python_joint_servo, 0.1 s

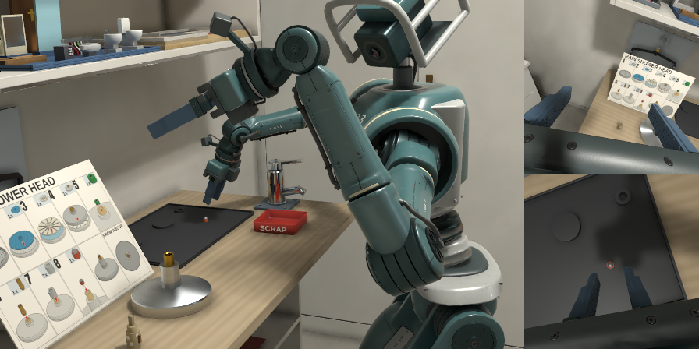R joints 71 74 -78 106 -117 71 59, 497 -413 78, 39 -15 -91, -39 -92 -1, 36. L joints 24 76 37 115 -92 89 13, 402 436 446, 88 -17 -44, -17 -98 3, 110. Torso joints 370. Base. Camera 201 1369 606, 8 -96 -25, -100 -7 -4
right.servo_j([1.244, 1.286, -1.367, 1.842, -2.047, 1.241, 1.033])
right.gripper.move(0.036)
left.servo_j([0.424, 1.320, 0.643, 2.000, -1.609, 1.555, 0.220])
left.gripper.move(0.110)
torso.move(0.370)
base.move(0.000, 0.000, 0.000)

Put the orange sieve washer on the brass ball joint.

right.servo_j([1.217, 1.265, -1.379, 1.809, -2.078, 1.203, 1.033])
left.servo_j([0.424, 1.319, 0.644, 2.001, -1.609, 1.556, 0.220])
